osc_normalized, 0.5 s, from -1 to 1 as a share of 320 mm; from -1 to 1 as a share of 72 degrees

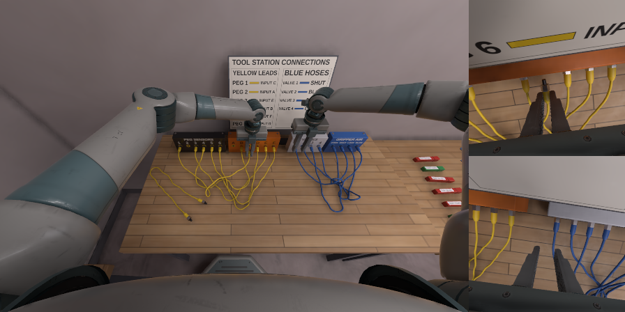R 624 -303 117, 0 0 -100, 0 -100 0, 30. L 643 -77 61, 0 0 -100, 0 -100 0, 12. Base. Head 0 52. Camera 132 -2 700, 61 0 -79, 0 -100 0

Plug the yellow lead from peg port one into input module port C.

[0.000, 0.000, 0.000, 0.000, 0.000, 0.000, 0.53, 0.082, -0.006, 0.000, 0.000, 0.000, 0.000, 1.00, 0.000, 0.000, 0.000, 0.000, 0.000]
